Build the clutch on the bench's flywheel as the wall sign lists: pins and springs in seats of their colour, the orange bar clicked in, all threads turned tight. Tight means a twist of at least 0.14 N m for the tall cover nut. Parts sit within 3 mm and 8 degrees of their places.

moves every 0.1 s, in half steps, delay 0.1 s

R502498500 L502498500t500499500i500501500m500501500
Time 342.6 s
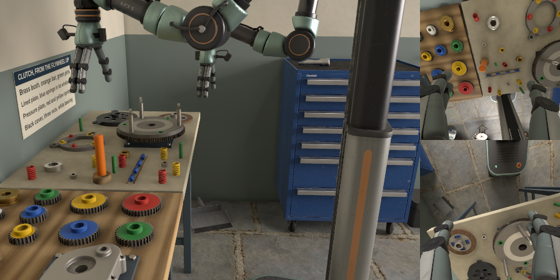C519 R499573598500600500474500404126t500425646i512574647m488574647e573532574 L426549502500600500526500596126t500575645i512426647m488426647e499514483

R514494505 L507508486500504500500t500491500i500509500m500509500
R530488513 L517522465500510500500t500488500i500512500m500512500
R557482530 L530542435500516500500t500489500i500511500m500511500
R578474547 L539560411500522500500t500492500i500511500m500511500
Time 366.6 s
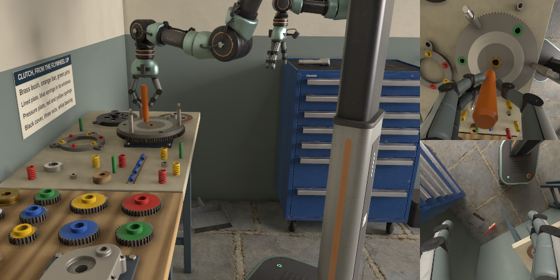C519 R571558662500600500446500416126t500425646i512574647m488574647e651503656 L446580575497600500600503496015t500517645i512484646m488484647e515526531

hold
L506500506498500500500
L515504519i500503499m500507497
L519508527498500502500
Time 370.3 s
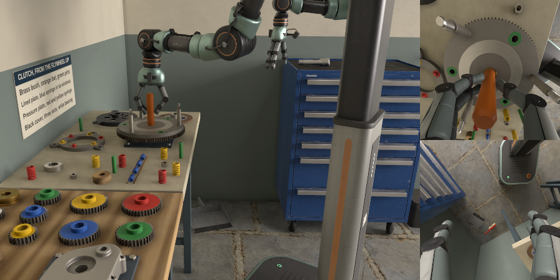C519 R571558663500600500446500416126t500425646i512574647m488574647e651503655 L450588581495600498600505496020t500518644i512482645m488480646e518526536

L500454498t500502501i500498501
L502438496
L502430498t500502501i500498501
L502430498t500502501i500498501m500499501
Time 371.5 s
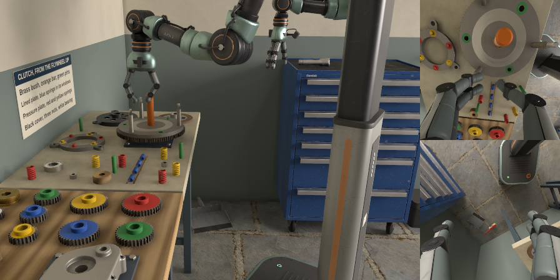C519 R571558662500600500446500416126t500425646i512574647m488574647e651503656 L445574558496600499600504502022t500520645i512481647m488481647e514528520

L471552371500490500500
L473554371500492500500
L473552375502492500500
L473552375502492500500
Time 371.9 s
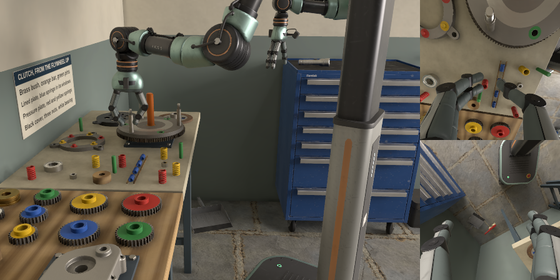C519 R571558662500600500446500416126t500425646i512574647m488574647e650503656 L439585532497600499600503508022t500520645i512481647m488481647e511526496

L474548381500492500500
L478538405500494500500
L485526430500496500500
L493512466500498502500
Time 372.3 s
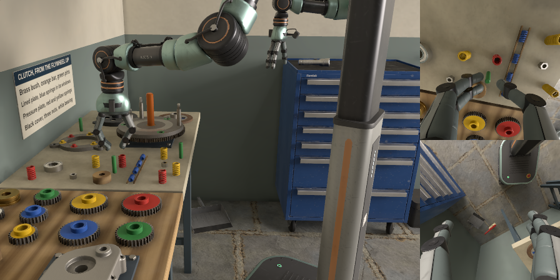C519 R571558662500600500446500416126t500425646i512574647m488574647e650503655 L434595509498600499599502513022t500520645i512481647m488481647e508520481

hold
L502498500
hold
hold
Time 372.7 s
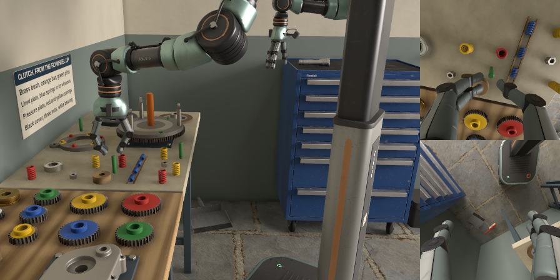C519 R571558662500600500446500416126t500425646i512574647m488574647e650503655 L433596507497600499599503514022t500520645i512481647m488481647e507519479

hold
L504498500
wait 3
L504506500
L504514500502500500500
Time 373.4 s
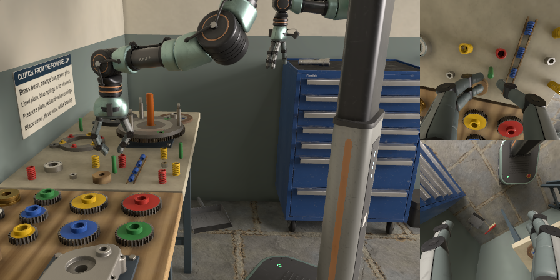C519 R571558662500600500446500416126t500425646i512574647m488574647e650503655 L433596507497600499599503514022t500520645i512481647m488481647e507519479

L504524500
L502528500
L502522500
L500512500500500500500
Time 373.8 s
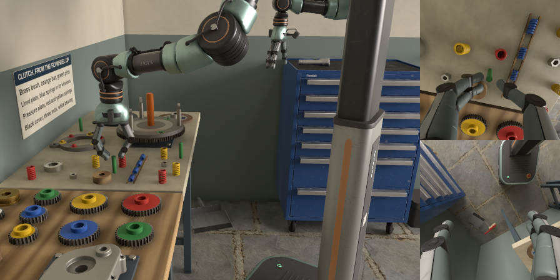C519 R571558662500600500446500416126t500425646i512574647m488574647e650503655 L434600507497600500599503514022t500520645i512481647m488481647e508520481

L500506498
L502504498t500496500i500504500m500504500
L502502498i500505500m500505500
Lt500496500i500505500m500505500
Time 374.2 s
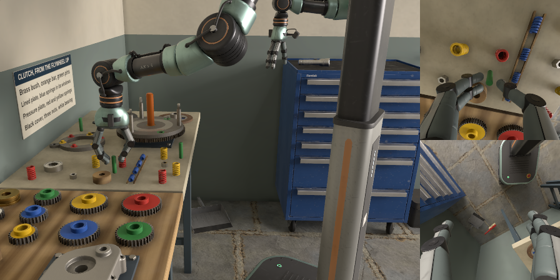C519 R571558662500600500446500416126t500425646i512574647m488574647e650503655 L434603507497600500599503514020t500519645i512482647m488482647e507521483

Lt500496500i500505500m500505500
Lt500496500i500505500m500505500
L502498500t500496500i500505500m500505500
Lt500496500i500506500m500505500
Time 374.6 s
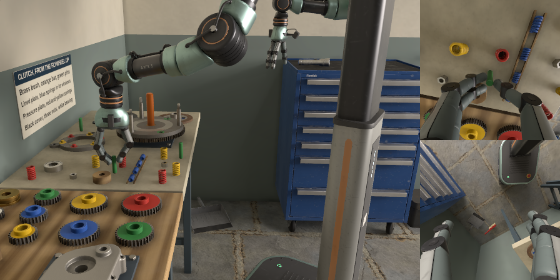C519 R571558662500600500446500416126t500425646i512574647m488574647e650503655 L434603507497600500599503514009t500514645i512488647m488488647e507521483

Lt500501500i500501500m500505500
Lt500499500i500502499m500501500
Lt500496498i500505498m500502499
Lt500494498m500502498
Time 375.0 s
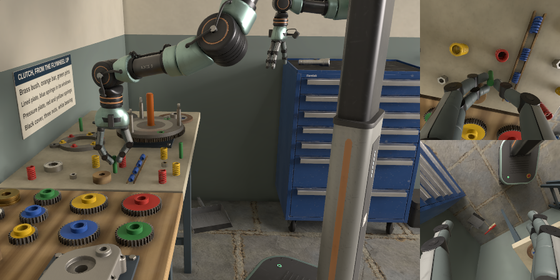C519 R571558662500600500446500416126t500425646i512574647m488574647e650503655 L434603507497600500599503514005t500513646i512489647m488493647e507521483

L502490500t500494498i500506498
L504482500
L516472507
L531468517500502500500
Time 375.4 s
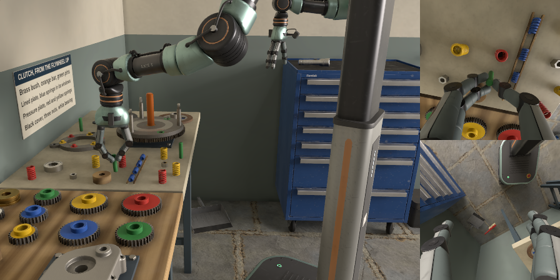C519 R571558662500600500446500416126t500425646i512574647m488574647e650503655 L434601507497600500599503514002t500511645i512489647m488495645e508521482

L549468538500506500500
L562470562500508500500
L559470586500510500500
L548466602500510500500
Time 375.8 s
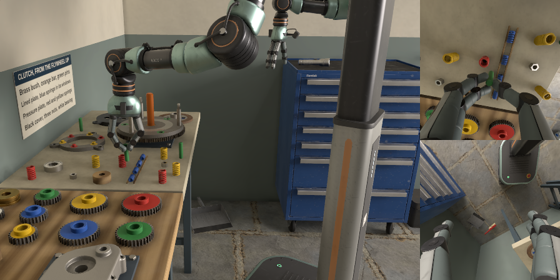C519 R571558662500600500446500416126t500425646i512574647m488574647e650503655 L443595515497600500599503510002t500511645i512489647m488495645e514522479

L542464615500510500500
L542464615500510498500
L540464613500512498500
L538466603500510500500
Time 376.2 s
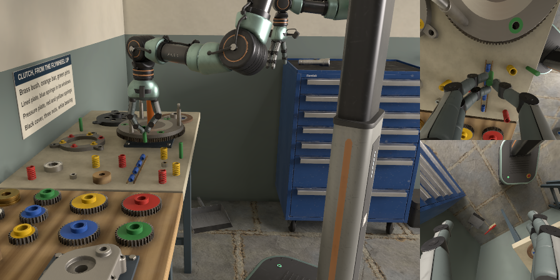C519 R571558662500600500446500416126t500425646i512574647m488574647e650503655 L452588537497600500600503503002t500511645i512489647m488495645e521530495

L531474581502508500500
L524482555502506500500
L513490526
hold
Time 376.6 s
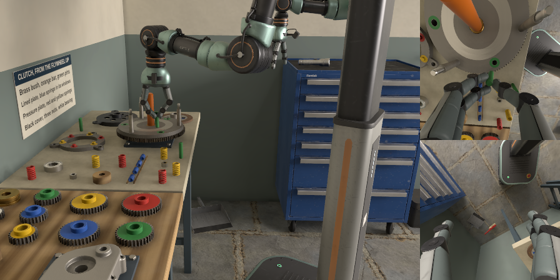C519 R571558663500600500446500416126t500425646i512574647m488574647e650503655 L458583555497600500600503497002t500511645i512489647m488495645e526532511

hold
hold
hold
hold
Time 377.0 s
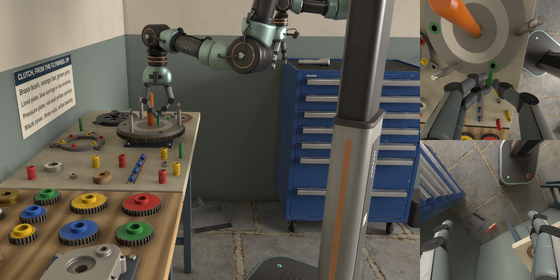C519 R571558662500600500446500416126t500425646i512574647m488574647e650503655 L459583556497600501600503496002t500511645i512489647m488495645e527532513

L504510504502500504500
L508520508504500506500
L510524508504500508500
L508522506504500508500
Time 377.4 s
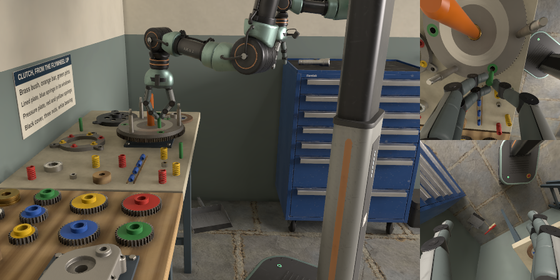C519 R571558662500600500446500416126t500425646i512574647m488574647e650503655 L460585558495600502600505496002t500511645i512489647m488495645e529533513

L506518504
L504514502502500502500
L500512500
L500510498
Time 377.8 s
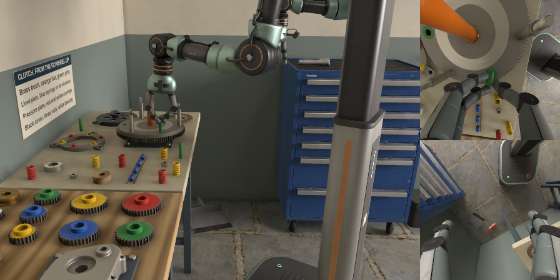C519 R571558662500600500446500416126t500425646i512574647m488574647e650503655 L461589559492600504600508496002t500511645i512489648m488495645e532533513

Lt500497499i500507497
hold
hold
hold
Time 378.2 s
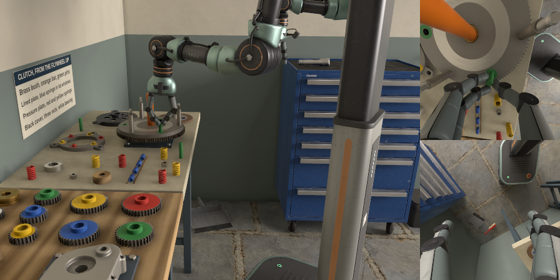C519 R571558662500600500446500416126t500425646i512574647m488574647e650503655 L460591559492600504600508497002t500511645i512489647m488495645e532533513

hold
L500500496
hold
hold
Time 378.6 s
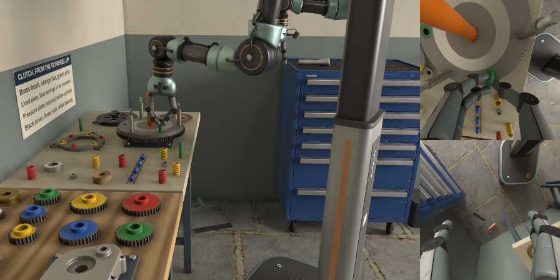C519 R571558663500600500446500416126t500425646i512574647m488574647e650503655 L460591558492600504600508497002t500511645i512490647m488495645e532533513

hold
L500510498
L500520498t500497499i500505498
L500516498t500499499i500502499
L502504498t500501500i500499500m500499500
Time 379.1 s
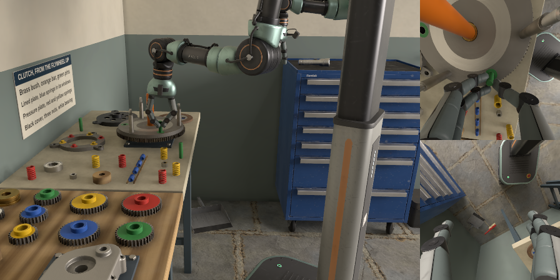C519 R571558662500600500446500416126t500425646i512574647m488574647e650503655 L460593558492600504600508497002t500511645i512490647m488495645e532533513

Lt500502500i500498500m500497500
Lt500503500i500497500m500496500
Lt500504500i500496500m500495500
Lt500504500i500495499m500492501
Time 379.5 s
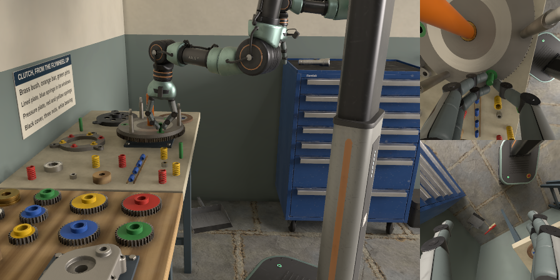C519 R571558662500600500446500416126t500425646i512574647m488574647e650503655 L460594558492600504600508497006t500514645i512487647m488493645e532533513

Lt500503500m500493501
Lm500494501
Li500499500m500497501
L500494498
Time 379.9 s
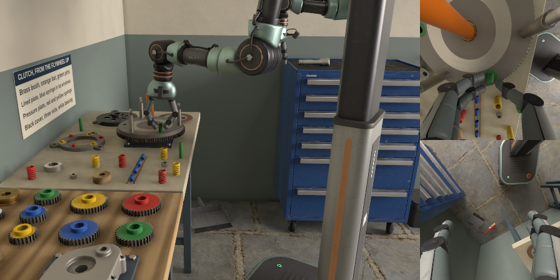C519 R571558662500600500446500416126t500425646i512574647m488574647e650503655 L460594558492600504600508497016t500518645i512483647m488485646e532533513

L500474498
L500454498t500502500i500498500m500497500
L496446490500496498500
L485448481498490496500t500502500i500499500
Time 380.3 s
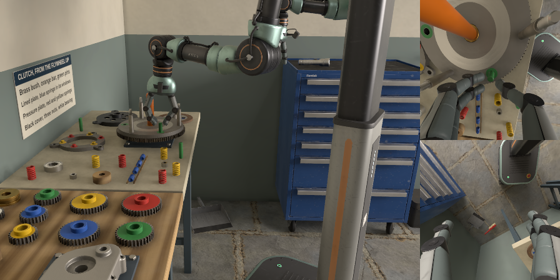C519 R571558662500600500446500416126t500425646i512574647m488574647e650503655 L460589558492600504600509497018t500518645i512482647m488483646e532533513

L471442465498482494500
L460434451498476492500
L454428444498474492500
L454428442498474492500
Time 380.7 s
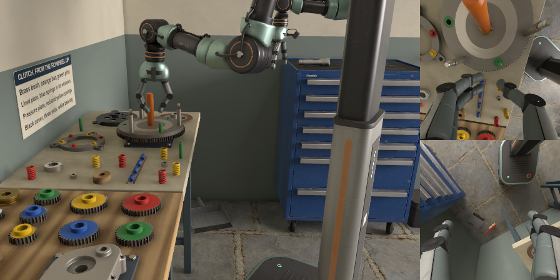C519 R571558663500600500446500416126t500425646i512574647m488574647e650503655 L455577552495600502600505508022t500520645i512481647m488481646e523532508

L464442453498478492500
L479460471500486494500
L491480484500492498500
L498492494
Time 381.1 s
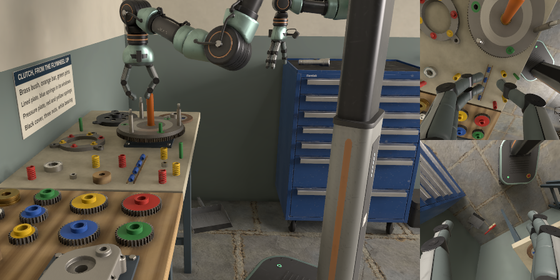C519 R571558662500600500446500416126t500425646i512574647m488574647e650503655 L447565543500600500597500523022t500520645i512481647m488481646e511527499

hold
hold
hold
hold
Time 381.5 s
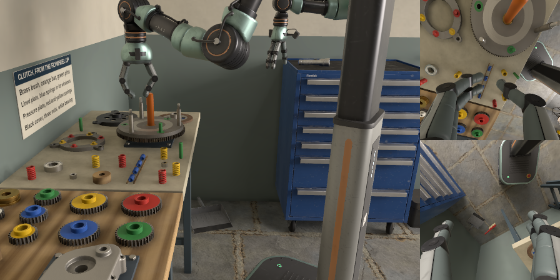C519 R571558662500600500446500416126t500425646i512574647m488574647e650503655 L447564542500600500597500524022t500520645i512481647m488481646e510526498

B502501496
B506505486
B512510472
B519515457
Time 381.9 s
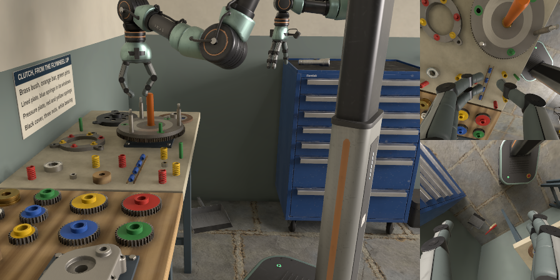C519 R573558663500600500444500417126t500425646i512574647m488574647e651503654 L445564546500600500598500522022t500520645i512481647m488481646e508526499

B526519444
B530522435
B533523428
L500500500 B535524424
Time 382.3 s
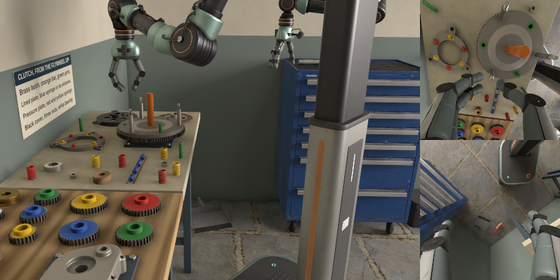C519 R578558663500600500431500428126t500425646i512574647m488574647e654503643 L432564569500600500600500505022t500520645i512481647m488481646e489526512

B534524426
B533523428
B529521435
B525517446
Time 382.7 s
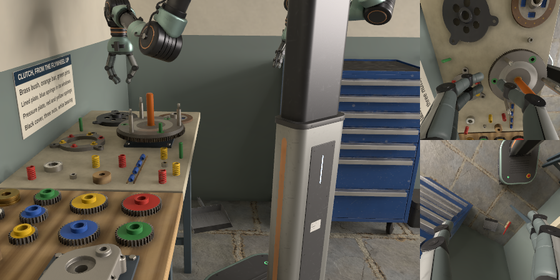C519 R584558663500600500417500444126t500425646i512574647m488574647e655503627 L423564602500600500599500484022t500520645i512481647m488481646e466526534

B518513460
B511509474
hold
hold
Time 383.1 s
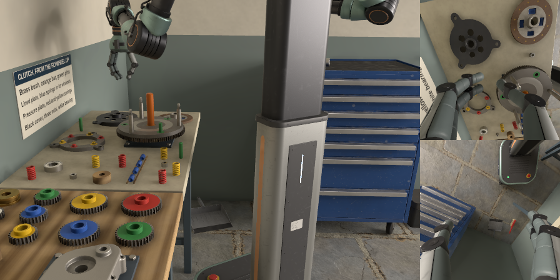C519 R587558663500600500411500454126t500425646i512574647m488574647e654502618 L420565620500600500596500473022t500520645i512481647m488481646e454526549

hold
hold
hold
hold
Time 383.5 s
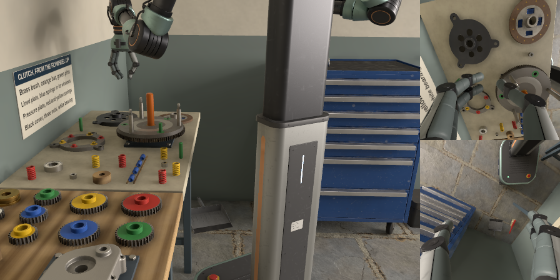C519 R589558662500600500412500453126t500425646i512574647m488574647e654503617 L421564618500600500596500474022t500520645i512481647m488481646e454526549

hold
hold
hold
L484512489500490500500
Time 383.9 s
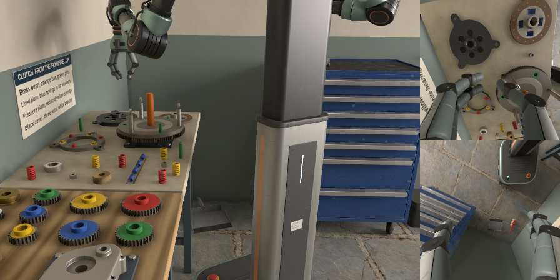C519 R588558663500600500412500453126t500425646i512574647m488574647e654503617 L421564619500600500596500474022t500520645i512481647m488481646e454526549

L461530483500478500500
L433552472500464502500
L413568465500454502500
L402576460500448502500
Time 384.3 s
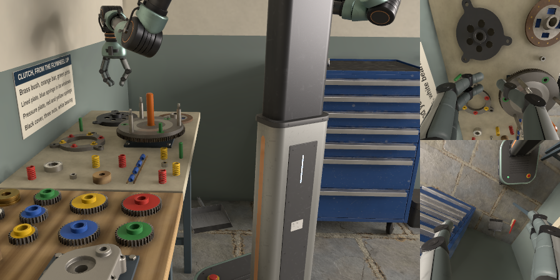C519 R588558662500600500412500453126t500425646i512574647m488574647e654503617 L411572615499600500600501492022t500520645i512481647m488481646e450525547

R500498498 L400576460502446504500
L402574460502446504500
L411568463500450504500
L427554471500458504500
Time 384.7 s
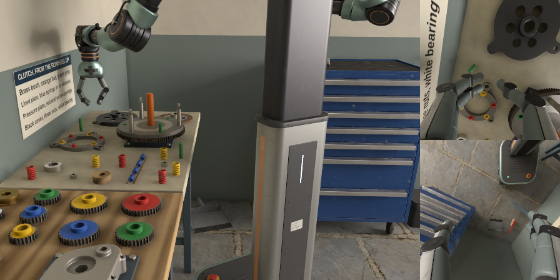C519 R588558662500600500412500453126t500425646i512574647m488574647e654503617 L391588607499600500595501530022t500520645i512481647m488481646e443520546

L449538480500472504500
L476518489500486502500
L494504494
hold
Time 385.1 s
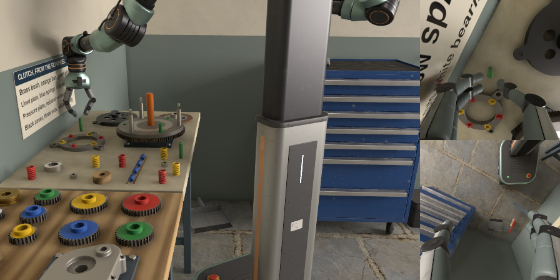C519 R588558663500600500412500453126t500425646i512574647m488574647e654503617 L381596604498600499589503546022t500520645i512481647m488481646e439517551

hold
hold
L502498500
L502498502
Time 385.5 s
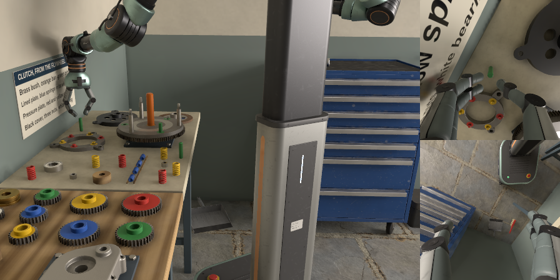C519 R588558662500600500412500453126t500425646i512574647m488574647e654503617 L381596603497600499589503546022t500520645i512481647m488481646e439517551

L502498502
hold
hold
L502506498500498500500
L500514498
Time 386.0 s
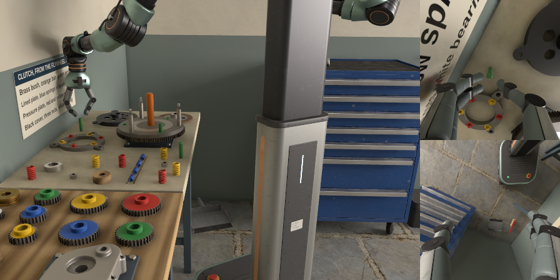C519 R588558662500600500412500453126t500425646i512574647m488574647e654503617 L381596604497600499589503546022t500520645i512481647m488481646e439517551

L500524498
L500528498
L502522498
L502512498
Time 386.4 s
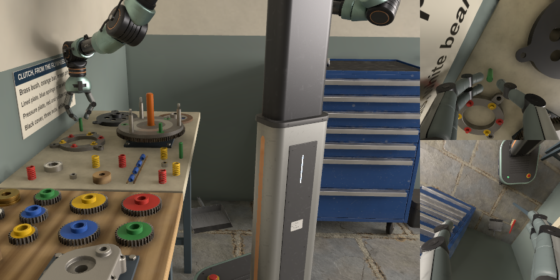C519 R588558662500600500412500453126t500425646i512574647m488574647e654503617 L381600604497600499588503547022t500520645i512481647m488481646e439517554

L500506498
L500504498t500496500i500504500m500504500
Lt500495500i500505500
Lt500495500i500505500m500505500
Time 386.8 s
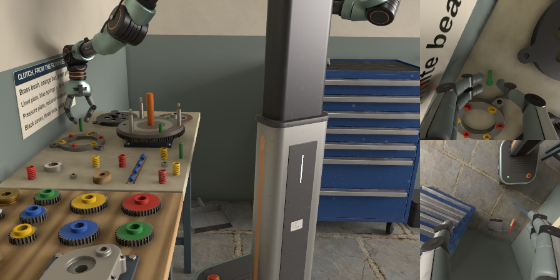C519 R588558662500600500412500453126t500425646i512574647m488574647e654503617 L381603604497600499588503547020t500519645i512482647m488481646e439517555

Lt500495500i500505500m500505500
Lt500495500i500505500m500505500
Lt500495500i500505500m500505500
Lt500497500i500506500m500505500
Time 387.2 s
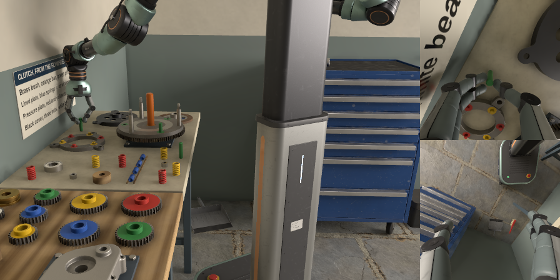C519 R588558662500600500412500453126t500425646i512574647m488574647e654503617 L381603604497600499588503547008t500513645i512488647m488487647e439517555

Lt500501500i500500499m500505500
Li500500499m500505500
Lt500497499i500504499m500501500
Lt500493498i500506499m500501499
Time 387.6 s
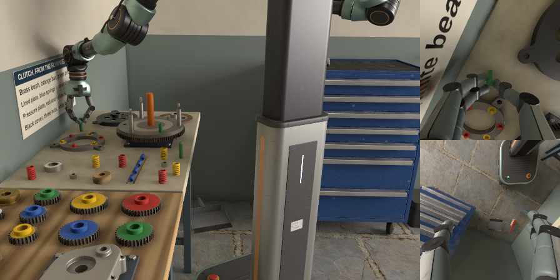C519 R588558662500600500412500453126t500425646i512574647m488574647e654503617 L381603604497600499588503547005t500513646i512488647m488493647e439517555

Li500507498m500501498
Lt500494498
L502490498
L504482498i500507497
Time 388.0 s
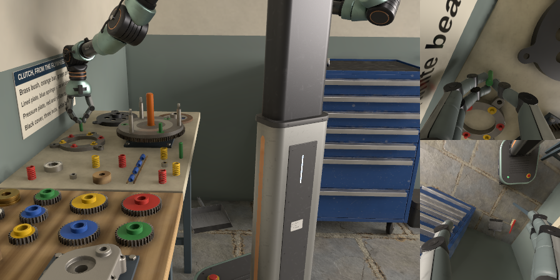C519 R588558662500600500412500453126t500425646i512574647m488574647e654503617 L381603604497600499588503547001t500511646i512489648m488495645e439517555

L516474489500506500500
L533470479500512500500
L557466462500518500500
L574466451500524500500
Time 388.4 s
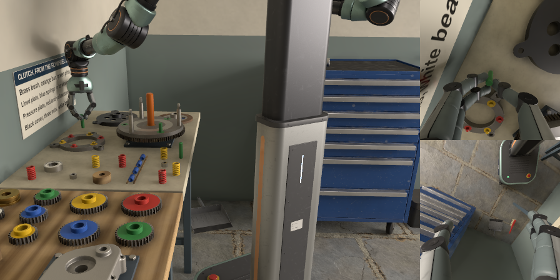C519 R588558663500600500412500453126t500425646i512574647m488574647e654503617 L384598602497600499590503543001t500510646i512489647m488495645e441518548

L590466443500530500500
L604460436500536500500
L610458434500538498500
L614456432500540498500
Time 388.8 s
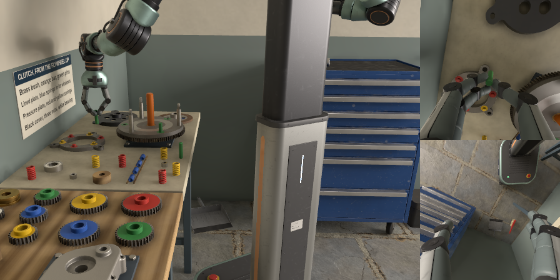C519 R588558662500600500412500453126t500425646i512574647m488574647e654503617 L402591591496600499597504524001t500510646i512489647m488495645e446519524

L602460440500536498500
L576470455500526498500
L547482472500516498500
L520492487
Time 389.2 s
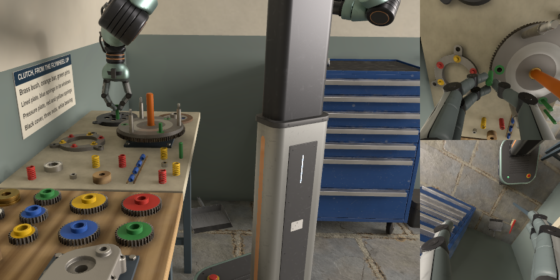C519 R588558662500600500412500453126t500425646i512574647m488574647e653503617 L423583579496600500600504499001t500510646i512489647m488495645e447510504

hold
hold
hold
hold
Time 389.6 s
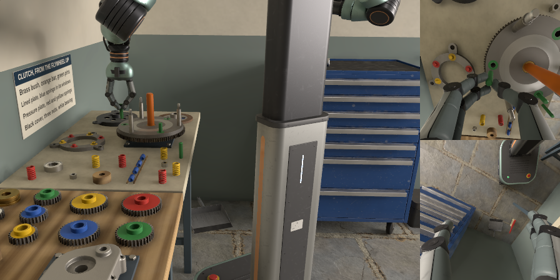C519 R588558662500600500412500453126t500425646i512574647m488574647e653503617 L425583577497600500600503496001t500510646i512489647m488495645e446508502

hold
L500498498
hold
L500500498
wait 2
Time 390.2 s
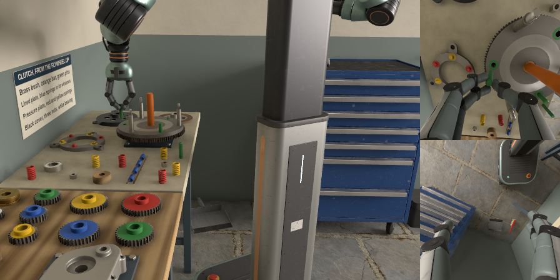C519 R588558662500600500412500453126t500425646i512574647m488574647e653503617 L425583577497600500600503496001t500510646i512489647m488495645e446508502

L506508504502500502500
L510518510504500504500
L510524512504500506500
L508522510
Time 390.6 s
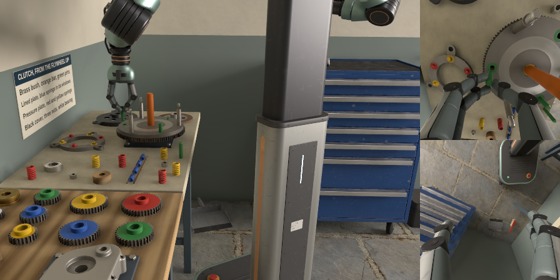C519 R588558662500600500412500453126t500425646i512574647m488574647e653503617 L426586578495600502600505497001t500510646i512489647m488495645e449510502

L506518506
L502512500
L502510498
L500510498
